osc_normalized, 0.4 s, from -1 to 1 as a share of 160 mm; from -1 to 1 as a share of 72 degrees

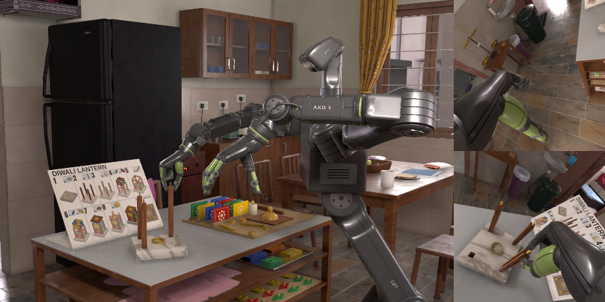R 549 -186 212, 2 11 -99, 95 31 6, 4, tips 15 33 124, 16 58 125, 7 45 63, -10 43 56, -22 42 51. L 314 399 326, 1 0 -100, -100 0 -1, 96, tips 15 12 123, 21 -106 124, 4 -106 125, -13 -107 122, -28 -104 102. Base. Camera 285 1632 574, 3 -99 -12, -100 -4 1

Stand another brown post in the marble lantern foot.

[0.001, -0.002, -0.057, -0.001, 0.000, -0.003, 1.00, 0.000, 0.000, 0.000, 0.000, 0.000, 0.000, 0.000, 0.000, 0.000, 0.000, 0.000, 0.000, 0.000, 0.000, 0.000, 0.000, 0.000, 0.000, 0.000, 0.000, 0.000, -1.00, 0.000, 0.000, 0.000, 0.000, 0.000, 0.000, 0.000, 0.000, 0.000, 0.000, 0.000, 0.000, 0.000, 0.000, 0.000, 0.000, 0.000, 0.000]
